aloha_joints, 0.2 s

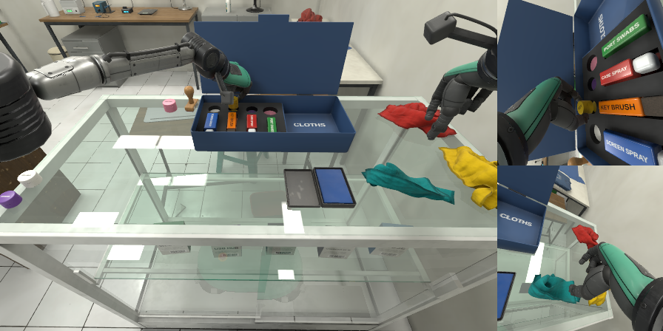R joints 115 81 -101 121 -113 83 -115, 454 -352 163, -1 1 -100, 90 -43 -1, 33, tips 15 14 125, 15 80 125, 7 43 74, -10 40 66, -21 39 59. L joints 95 18 -102 58 84 -37 -23, 700 45 75, 43 23 -87, -50 87 -1, 13, tips 15 -27 124, 15 -66 125, 7 -45 63, -10 -43 56, -22 -42 50. Torso joints 361. Base. Head 0 44. Camera 95 0 414, 70 0 -71, 0 -100 0
[1.658, 0.306, -1.778, 1.011, 1.471, -0.653, -0.400, 0.14, 0.015, -0.027, 0.124, 0.015, -0.066, 0.125, 0.007, -0.045, 0.063, -0.010, -0.043, 0.056, -0.022, -0.042, 0.050, 2.014, 1.420, -1.759, 2.104, -1.976, 1.449, -2.015, 0.34, 0.015, 0.014, 0.125, 0.015, 0.080, 0.125, 0.007, 0.043, 0.074, -0.010, 0.040, 0.066, -0.021, 0.039, 0.059, 0.361, 0.000, 0.000, 0.000, -0.002, 0.768]

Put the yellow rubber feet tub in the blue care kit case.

[1.659, 0.307, -1.803, 1.009, 1.485, -0.620, -0.398, 0.00, 0.016, -0.040, 0.121, 0.017, -0.054, 0.122, 0.007, -0.045, 0.063, -0.010, -0.042, 0.056, -0.022, -0.042, 0.050, 2.015, 1.419, -1.759, 2.103, -1.975, 1.450, -2.015, 0.34, 0.015, 0.014, 0.125, 0.015, 0.080, 0.125, 0.007, 0.043, 0.075, -0.010, 0.040, 0.066, -0.020, 0.039, 0.059, 0.360, 0.000, 0.000, 0.000, -0.002, 0.767]
